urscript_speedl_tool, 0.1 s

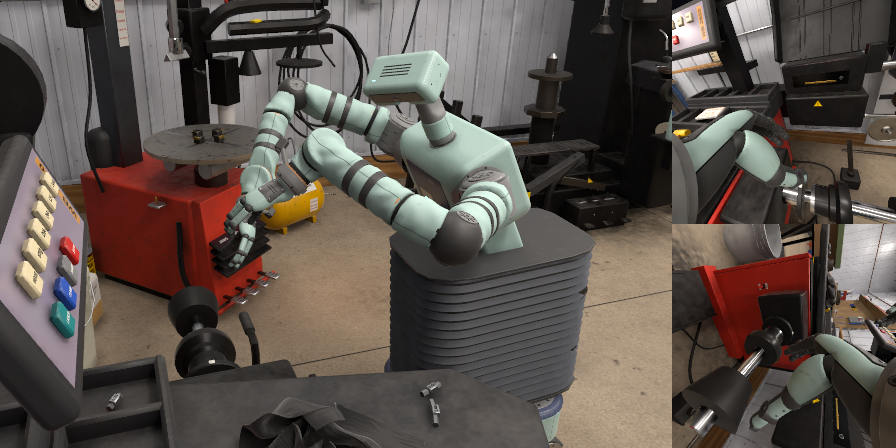R -243 679 1327, -57 79 -23, 35 -2 -94, 81, tips 12 -11 103, 18 89 104, 3 89 106. L -172 477 1065, -49 83 28, 57 6 82, 46, tips 13 -10 105, 18 -68 105, 4 -68 106. Camera 1403, 0 41 91, 100 -1 0

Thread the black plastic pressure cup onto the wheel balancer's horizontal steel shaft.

halt
